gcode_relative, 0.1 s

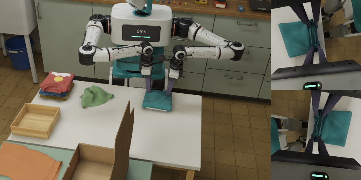R 268 59 34, 0 12 -99, 99 -14 -2, 18. L 283 165 34, -3 -12 -99, -99 14 2, 18. Base. Camera 1850 -19 1184, -81 0 -59, -2 100 3

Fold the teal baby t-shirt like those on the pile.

T1 G91 G1 X-3.5 Y0.5 Z-0.1 A0.2 B1.0 C0.3 S22.9
T2 G91 G1 X-3.2 Y0.3 Z0.0 A0.1 B1.0 C-0.2 S22.2
